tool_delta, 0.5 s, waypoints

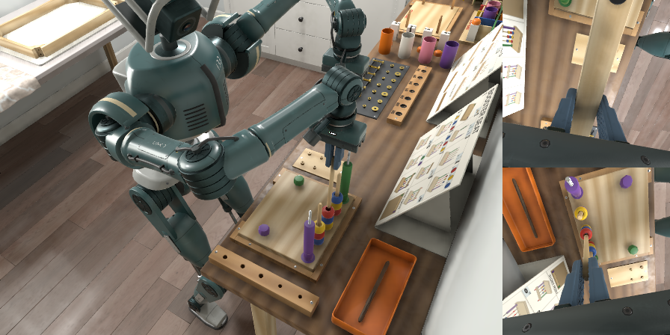R 138 660 647, 0 100 1, -84 -1 54, 8. L 200 672 915, 0 100 0, -84 0 54, 27. Base. Camera 943, -5 72 70, 100 7 0

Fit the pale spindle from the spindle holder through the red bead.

R502500553500501500492 L500500500500500500488 B500500500
